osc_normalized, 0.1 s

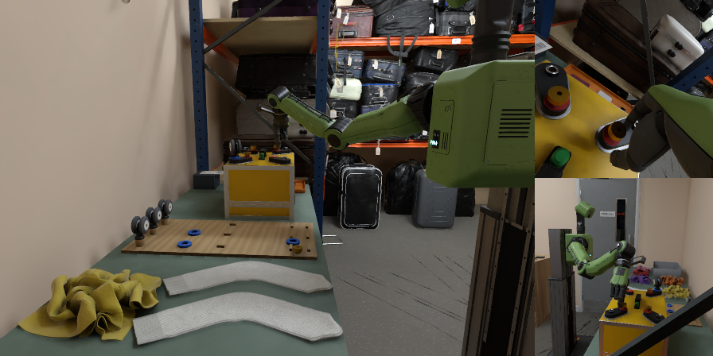R 450 -699 240, -3 0 -100, -10 -99 0, 18, tips 15 25 125, 14 74 126, 7 44 74, -10 40 66. Base. Camera 491 698 391, 1 -98 -20, -100 -1 0

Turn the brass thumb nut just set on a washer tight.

[-0.001, -0.062, 0.000, -0.002, -0.009, 0.017, 0.69, 0.000, 0.000, 0.000, 0.003, -0.007, -0.001, 0.000, 0.000, 0.000, 0.000, 0.000, 0.000, 0.000, 0.000, 0.000]
